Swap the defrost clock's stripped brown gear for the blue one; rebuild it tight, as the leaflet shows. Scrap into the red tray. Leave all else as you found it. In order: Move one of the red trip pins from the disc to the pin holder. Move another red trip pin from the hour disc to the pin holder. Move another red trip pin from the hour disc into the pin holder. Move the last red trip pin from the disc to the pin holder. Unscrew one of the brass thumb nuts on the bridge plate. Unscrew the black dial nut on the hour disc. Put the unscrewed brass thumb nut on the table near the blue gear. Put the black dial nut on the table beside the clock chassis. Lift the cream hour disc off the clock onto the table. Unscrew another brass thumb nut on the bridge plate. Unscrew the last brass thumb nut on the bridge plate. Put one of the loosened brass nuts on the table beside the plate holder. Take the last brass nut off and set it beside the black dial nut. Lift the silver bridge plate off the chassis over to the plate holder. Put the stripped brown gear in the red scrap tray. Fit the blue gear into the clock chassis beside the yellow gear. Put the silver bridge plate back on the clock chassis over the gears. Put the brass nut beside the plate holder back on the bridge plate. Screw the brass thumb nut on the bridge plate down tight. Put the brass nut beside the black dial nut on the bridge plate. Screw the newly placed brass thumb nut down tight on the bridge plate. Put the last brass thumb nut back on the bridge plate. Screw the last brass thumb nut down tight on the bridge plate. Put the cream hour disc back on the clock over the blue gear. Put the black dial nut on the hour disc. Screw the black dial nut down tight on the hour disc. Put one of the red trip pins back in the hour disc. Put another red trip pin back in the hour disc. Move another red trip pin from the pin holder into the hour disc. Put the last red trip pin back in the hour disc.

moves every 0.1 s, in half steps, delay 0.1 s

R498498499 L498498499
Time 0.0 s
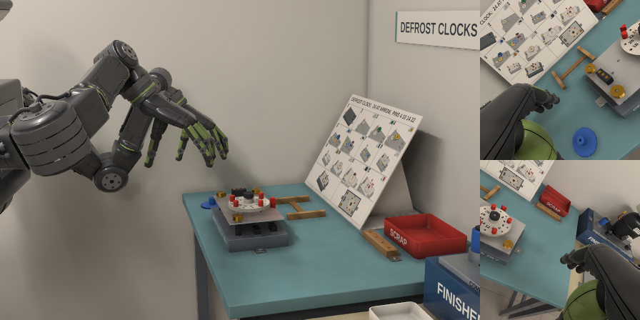C514 R467570536499600500600501507096t515488623i521606624m504606625r487607622l472604602e430541462 L470591636499600500400499493096t515512623i521394624m504394625r487393622l472396602e406604648

hold
Li501500500r500511501l500502501
Li502500500m501500500r500542494l502524507
Li502500500m502500500r502564467l506554496
Lr503551448l507561468
Ll505539455
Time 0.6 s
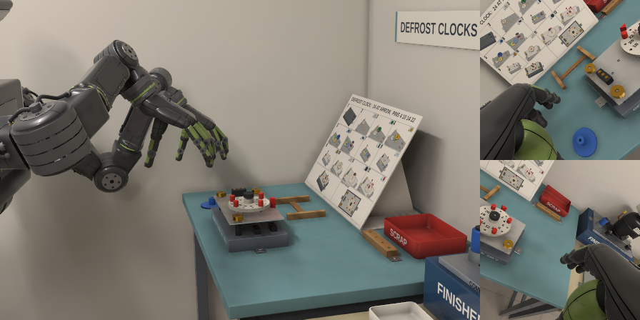C514 R467570536499600500600501507096t515488623i521606624m504606625r487607622l472604602e430541462 L470591636499600500400499493096t515512623i523395624m505394625r488437614l474423609e406604648

Ll501511465
Ll500499483
Lr500500495
Ll501500497
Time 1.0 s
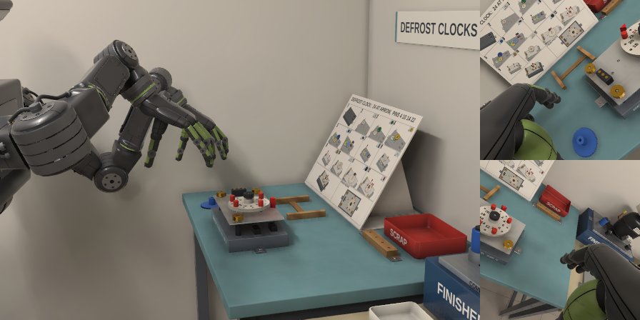C514 R467570536499600500600501507096t515488623i521606624m504606625r487607622l472604602e430541462 L470591636499600500400499493096t515512623i523394624m506394625r490460570l478461562e406604648

Ri501500500r500489501l500498501
Ri502500500m501500500r500458494l502476507
Ri502500500m502500500r502437467l506446496
Rm502500500r503449447l507439468
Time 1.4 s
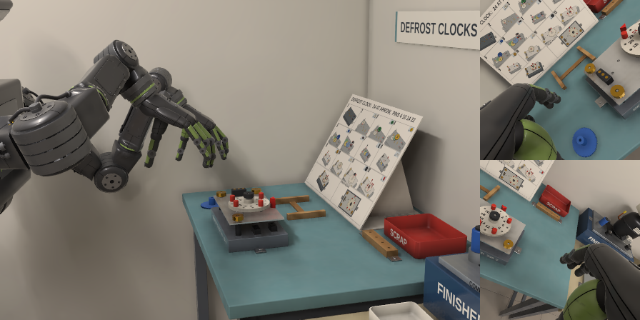C514 R467570536499600500600501507096t515488623i522605624m504606625r487578620l473590608e430541462 L470591636499600500400499493096t515512623i523394624m506394625r490460567l479461560e406604648

Rr502476456l505461455
Rr501496479l501489465
Rl500501483
Rr500500498
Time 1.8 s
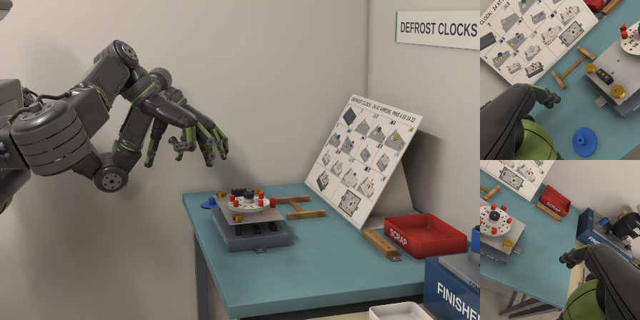C514 R467570536499600500600501507096t515488623i523606624m506606625r490539571l478538566e430541462 L470591636499600500400499493096t515512623i523394624m506394625r490460567l479461560e406604648

R498492499r500501496l501500497 L498492499
R498478499e500482500 L498478499e502480501
R498462499r500500498e500464500 L498462499e500464500
R498450499r500500499e500454500 L498450499e500454500
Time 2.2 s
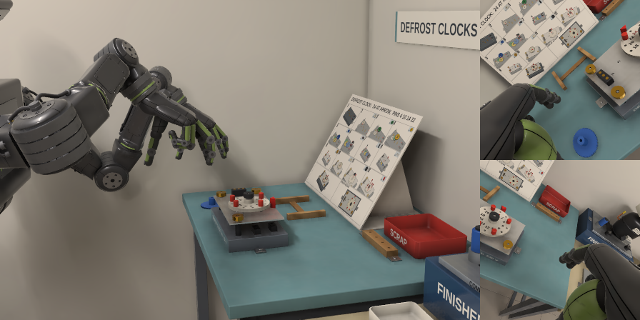C514 R467569536499600499600501507096t515488623i523606624m506606625r490540567l479539560e430540462 L470589636499600500400499493096t515512623i523394624m506394625r490460567l479461560e407602648

R496452499e500456500 L498452499e502454499
R496458499e500460500 L498458499e498460499
R498472499e500470500 L496472499e494470500
hold
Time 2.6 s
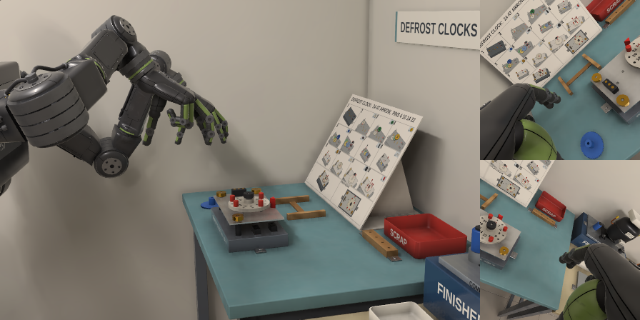C514 R467558536499600500600501507096t515488623i523606624m506606625r490540566l479539560e430528462 L471578636499600500400499493096t515512623i523394624m506394625r490460567l479461560e406591648

hold
hold
hold
hold
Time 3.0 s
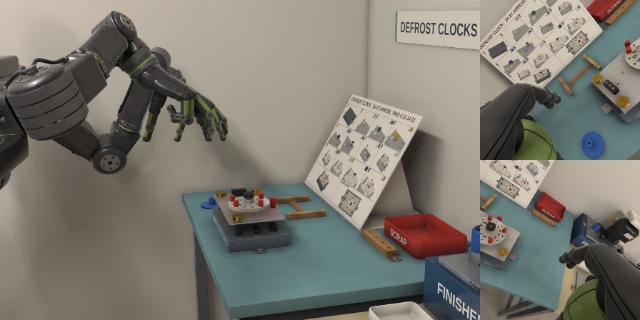C514 R467557536499600500600501507096t515488623i523606624m506606625r490540566l479539560e430528462 L470578635499600500400499493096t515512623i523394624m506394625r490460567l479461560e406590648

B501499502
B505493509
R498498499 L500496500 B511484521
B519475534
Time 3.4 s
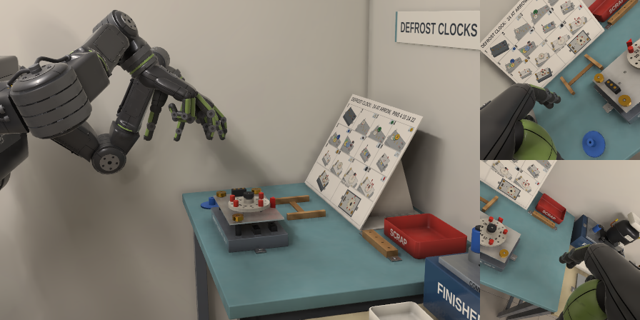C514 R469557538499600499599501510096t515488623i523606624m506606625r490540566l479539560e435528461 L470578637499600500401499490096t515512623i523394624m506394625r490460567l479461560e406590647

B526467546
B533459556
B537454564
B539452568
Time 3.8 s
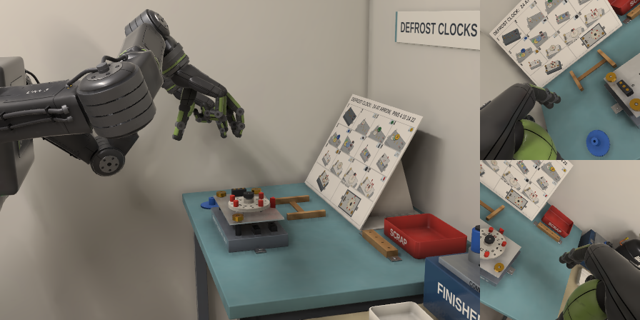C514 R484557540499600499597501523096t515488623i523606624m506606625r490540566l479539560e456528460 L471578639499600500403499476096t515512623i523394624m506394625r490460567l479461560e406590642

B540451570
B540451569
B538454566
B534458559
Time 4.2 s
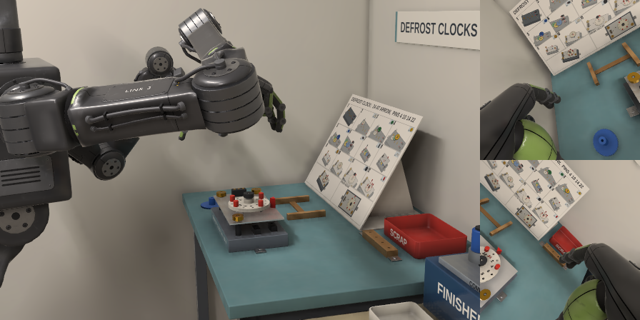C514 R505558549499600499590501543096t515488623i523606624m506606625r490540566l479539560e494528465 L472578643499600500410499456096t515512623i523394624m506394625r490460567l479461560e407590632

B529464551
B523471540
B516480528
B508489515
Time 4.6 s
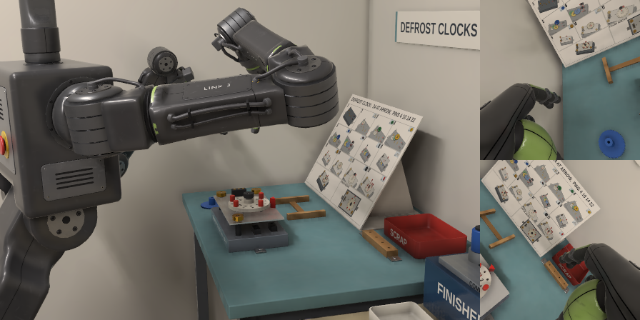C514 R519558558499600499583501556096t515488623i523606624m506606625r490540566l479539560e521528475 L472578646499600500417499444096t515512623i523394624m506394625r490460567l479461560e409590625

hold
L492498500
hold
hold
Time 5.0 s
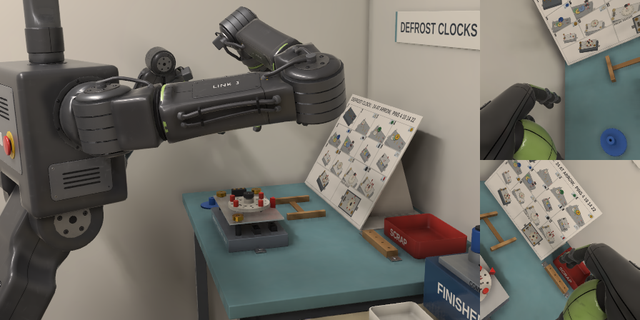C514 R518557559499600499582501557096t515488623i523606624m506606625r490540566l479539560e525528476 L470578646499600500418499443096t515512623i523394624m506394625r490460567l479461560e409590624

hold
hold
hold
hold
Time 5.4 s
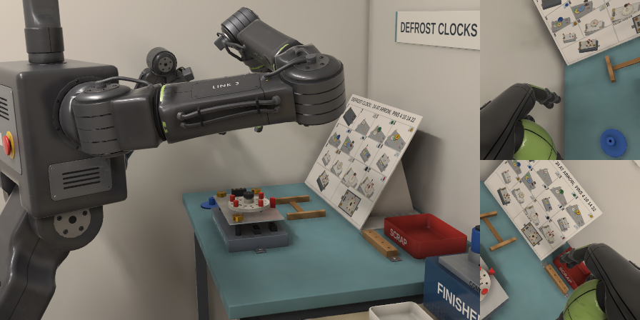C514 R519558559499600499582501557096t515488623i523606624m506606625r490540566l479539560e525528476 L471578646499600500418499443096t515512623i523394624m506394625r490460567l479461560e409590624

hold
hold
L501498498500502500500
L508502494501510502500
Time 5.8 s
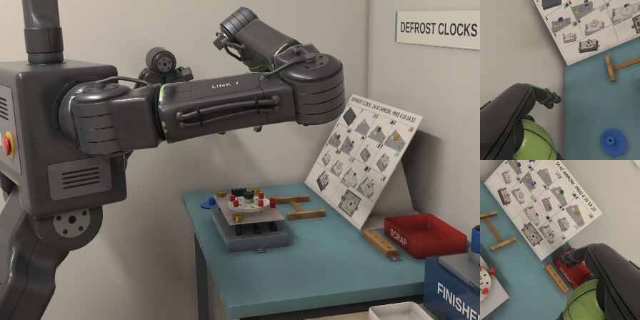C514 R519557559499600499582501557096t515488623i523606624m506606625r490540566l479539560e525528476 L471578646499600500418499443096t515512623i523394624m506394625r490460567l479461560e409590624

L519506487502524509500
L529512480504542514500e509482513
L539518474505558518500e509476517
L543524469502570520500e511470518
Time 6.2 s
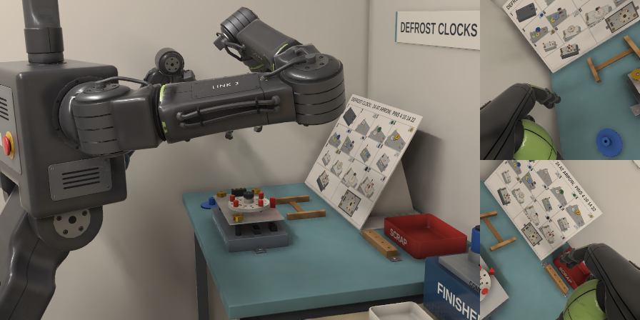C514 R519557559499600499582501557096t515488623i523606624m506606625r490540566l479539560e525528476 L476580643491600503407493464096t515512623i523394624m506394625r490460567l479461560e411588626

L544530465501578519500e513466521
L541534467499584516500e512462522
L536536469494584513500e514458523
L531534474489582507500e512456522
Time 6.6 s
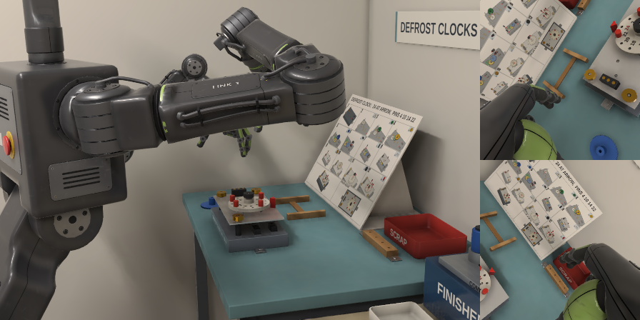C514 R519557559499600499582501557096t515488623i523606624m506606625r490540566l479539560e525528476 L486589636481597512407478529096t515512623i523394624m506394625r490460566l479461560e414579631

L524532482487576502500e510456522
L519526491484566497500e508454521
L514520502483554493500e507456519
L512514510483542488500e506460516
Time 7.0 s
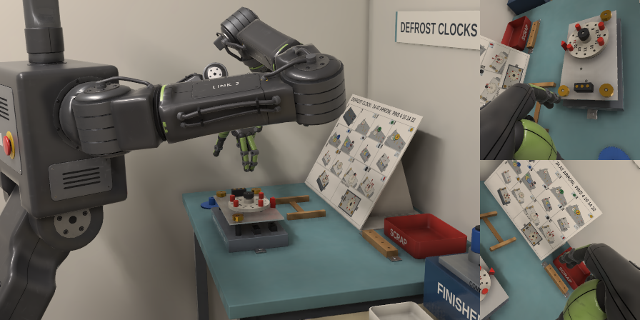C514 R519557559499600499582501557096t515488623i523606624m506606625r490540566l479539560e525528476 L491595634487599509433484573096t515512623i523394624m506394625r490460566l479461560e416569636

L510510516486532485500e504464514
L507506517488524486500e503470509
L506502516491516487500e504478507
L503500511495508490500e503486505
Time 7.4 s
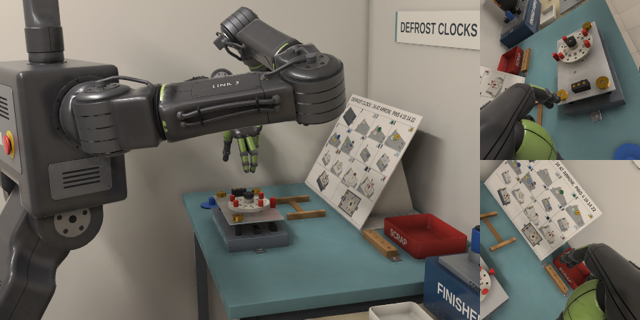C514 R519557559499600499582501557096t515488623i523606624m506606625r490540566l479539560e525528476 L494597637497600502447497585096t515512623i523394624m506394625r490460566l479461560e416563638

L500498506497504495500e504492501
hold
hold
hold
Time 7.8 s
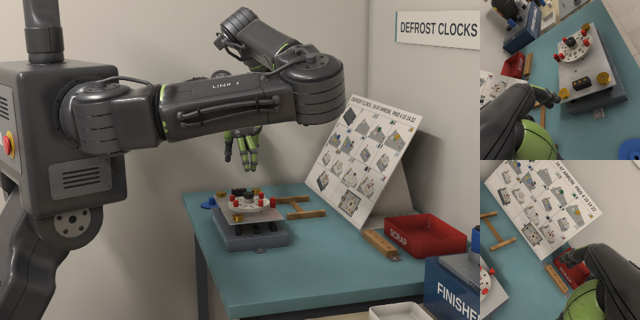C514 R519557559499600499582501557096t515488623i523606624m506606625r490540566l479539560e525528476 L494597638500600500450500586096t515512623i523394624m506394625r490460566l479461560e416562639

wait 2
L497496495
hold
L497496497
hold
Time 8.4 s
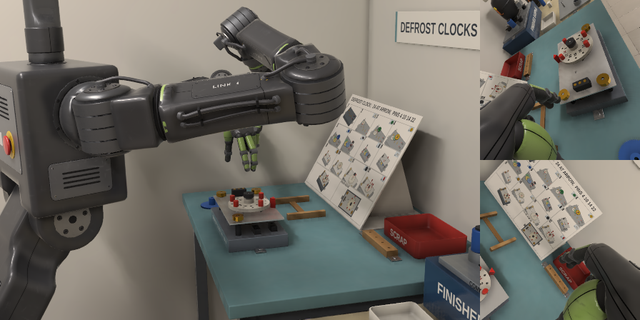C514 R519557559499600499582501557096t515488623i523606624m506606625r490540566l479539560e525528476 L494597638500600500449500586096t515512623i523394624m506394625r490460566l479461560e416562639

hold
R495508503500502500500t500503501i500496501m500496500 Lt500497501i500504501m500503500
R489520509t500512501i500485501m500488500 Lt500488501i500515501m500512500
R483538516500506500500m500488500 Lm500512500
R479552523500508500500t500513500i501489500m500488500 Lt500487500i501511500m500512500
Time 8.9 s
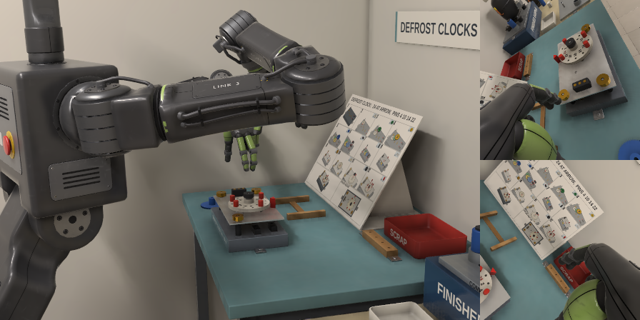C514 R518560560499600499583501556094t515492624i523599626m506602625r490540566l479539560e526529478 L494597638500600500449500586094t515508624i523401626m506398625r490460566l479461560e416562639

R474564530501510498500t500511500i501489500m500488500 Lt500489500i501511500m500512500
R471572533502512499500t500513500i500488500m500488500 L498496499t500487500i500512500m500512500
R469576534502512501500t500514500i500489500m500488500 Lt500486500i500511500m500512500
R469574533500512500500t500511500i500488500m500488500 Lt500488500i500511500m500512500
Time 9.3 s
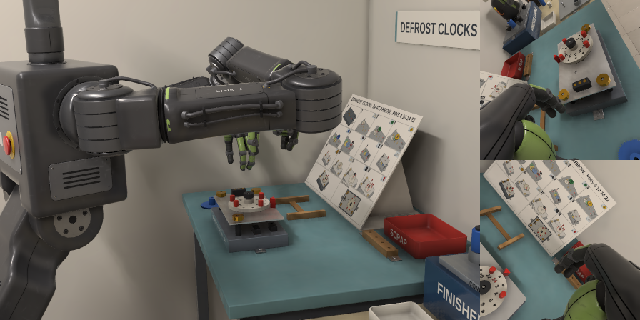C514 R513573567500600499587501550061t515508624i524583626m506585625r490540566l479539560e526535486 L494597638500600500449500586061t515492624i524417626m506414625r490460566l479461560e416562639

R472568529501512498500t500510500i500488500m500488500 Lt500490500i500505500m500510500
R475558526502510499500t500509500i500488500m500488500 Lt500498500i500505500m500505500
R482542518502506501500t500509500i500494500m500490500 L499498498t500498500m500503500
R489524509500504500500t500509500i500496500m500495500 Lt500498499i500503499m500502499l500500499
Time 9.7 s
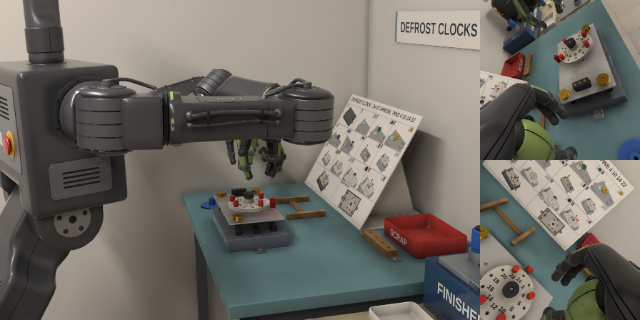C514 R507589574500600500591500542033t515521624i524568626m506571625r490540566l479539560e524542497 L494597638500600500449500586038t515480624i524427626m506427625r490460566l479461560e416562639

R495510503t500503500m500497500 Lt501488498i499507499m500507498r500500498l500500498
Lt500497500i500502500m500502500r500500499l500500499
Rt500506499i499496499m500495499r500500499l500500499 Lt500502501i500498501m501498501l500500501
Rt500501500i500499500m500499500r500500499 Lr500499501l500500501
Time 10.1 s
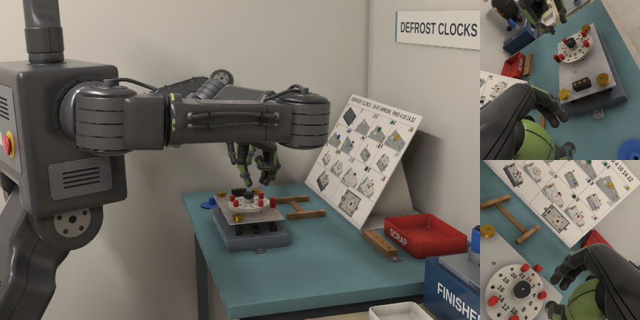C514 R506592575500600500591500541022t515528624i524564626m506565626r490540566l479539560e523544500 L494597638500600500449500586026t516473623i523432625m506432624r490460565l479461559e416562639

Rt500501500r500501500 Li500497500
Rr500500501
Ri500501500l500500501
R499496496
hold
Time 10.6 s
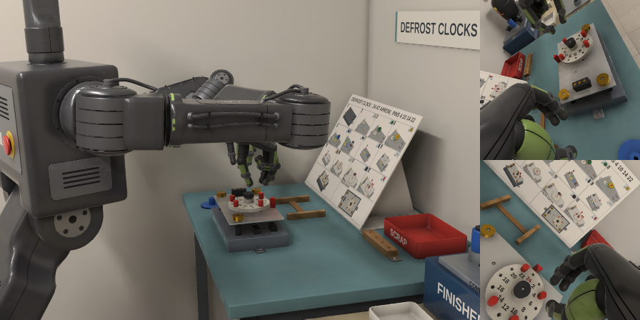C514 R506592575500600500591500541019t515530624i524563626m506563625r490540567l479539560e523544500 L494597638500600500449500586036t515478625i524428625m507428625r490460566l479461560e416562639

hold
Rr500500499
hold
R499504498
R501514498
R504530499500502500500
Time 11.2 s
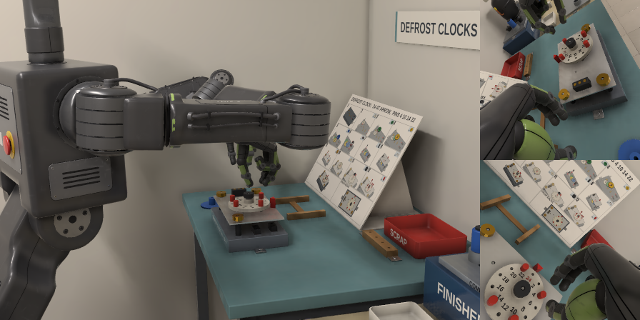C514 R506594575500600500591500541019t515530624i524564626m506563625r490540566l479539560e523545500 L494597638500600500449500586036t515478625i524428625m507428625r490460566l479461560e416562639

R506544500502504501500
R506544500
R502534499
R501520498
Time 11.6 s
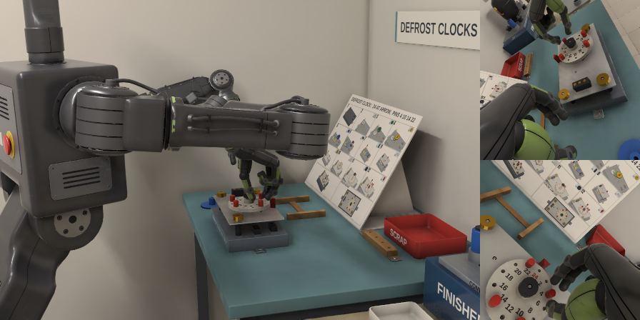C514 R507602575500600500592500539019t515530624i524564626m506563625r490540566l479539560e523549499 L494597638500600500449500586036t515478625i524428625m507428625r490460566l479461560e416562639

R499508498
R499502498t500505500i500495500m500495500
hold
Rt500505500i500494500m500495500
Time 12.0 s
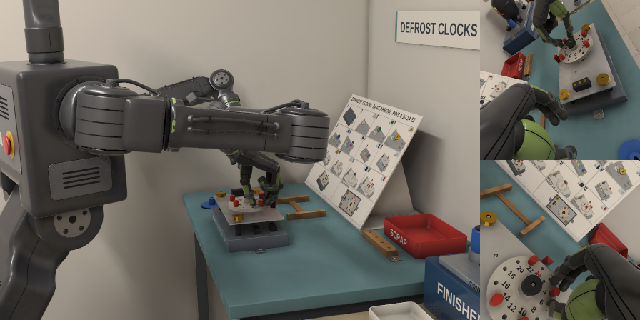C514 R507604575500600500592500539015t515532624i524561626m506561626r490540566l479539560e523550499 L494597638500600500449500586036t515478625i524428625m507428625r490460566l479461560e416562639

Rt500505500i500494500m500494500
Rt500504500i500494500m500495500
Rm500494500
R499498498500498500500t500503499i499497499m500499499
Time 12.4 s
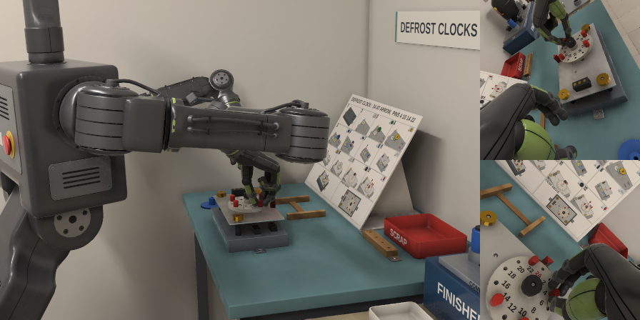C514 R507604575500600500592500539005t515535625i524556626m506555626r490540566l479539560e523550499 L494597638500600500449500586036t515478625i524428625m507428625r490460566l479461560e416562639

Rt501508497i499496498m500497498r500500499l500500499
Rt501513495i499494497m500496497r500500497l501500497
R499498498t502514495i499493497m500494497
Rr500500497l501501497
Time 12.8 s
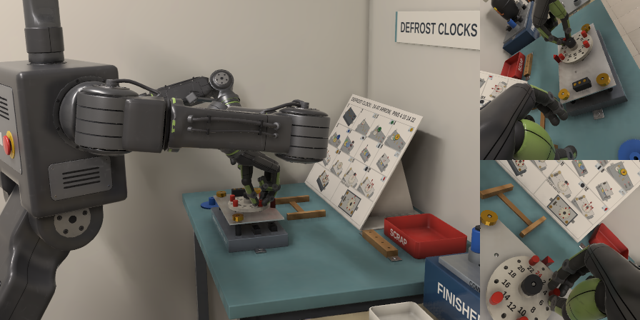C514 R507604575500600500592500540002t515537624i524555625m506554625r490540564l479539558e523550499 L494597638500600500449500586036t515478625i524428625m507428625r490460566l479461560e416562639

Rr500500497l501500497
hold
R499496498t501510497i498494498m499495498r500500497l500500498
R499490498t501508498i498495498m499496498r500500497l500500498
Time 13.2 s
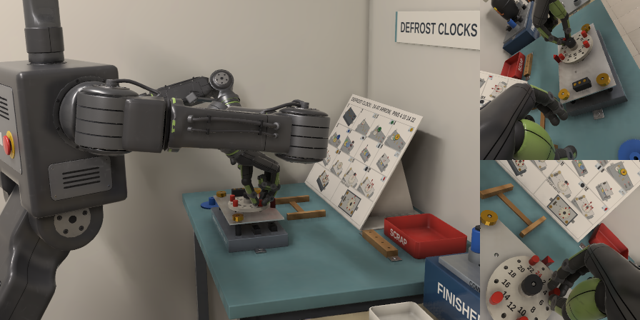C514 R507604575500600500592500540002t515537624i525555625m506554625r490540561l479539555e523550499 L494597638500600500449500586036t515478625i524428625m507428625r490460566l479461560e416562639

R499484498l500500498
R499480498r500501498l500501498
R501476498
R501468496
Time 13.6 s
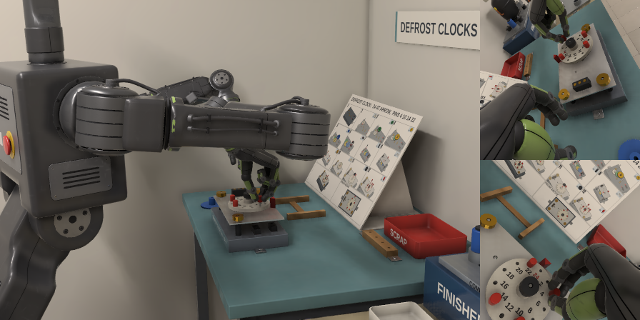C514 R507601575500600500592500540003t515537624i524555625m506554625r491540558l479540552e523549499 L494597638500600500449500586036t515478625i524428625m507428625r490460566l479461560e416562639

R516464490t501510497r499501499l500501499
R541464481500502500500
R569472471i499494498r500501499l500501499
R586484463500504500500r500502499
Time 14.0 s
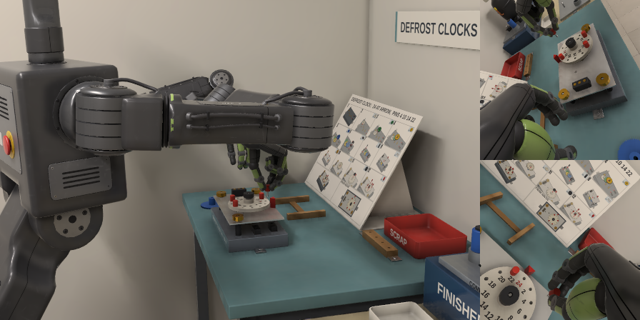C514 R513594573500600500592500539003t515537624i524555625m506554625r490541557l478541551e524545496 L494597638500600500449500586036t515478625i524428625m507428625r490460566l479461560e416562639

R596494460
R596498458501504498500i498493498
R596498460501504498500
R595498462501504498500t502511496m500496498
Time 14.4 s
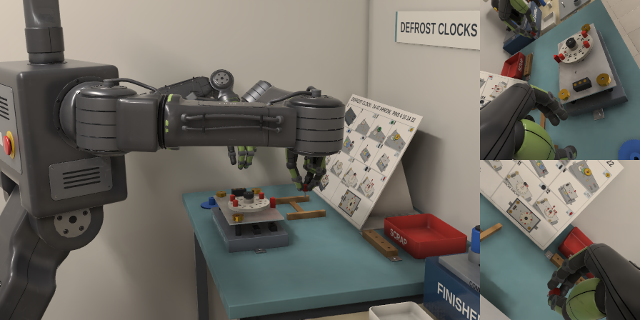C514 R534593565500600500593500537002t515538624i525555626m506554625r490543556l478542551e526543481 L494597638500600500449500586036t515478625i524428625m507428625r490460566l479461560e416562639

R595496462500504500500i498492497m500495498
R596496460500504500500t502512496
R596498460501504498500
R593500461501504498500
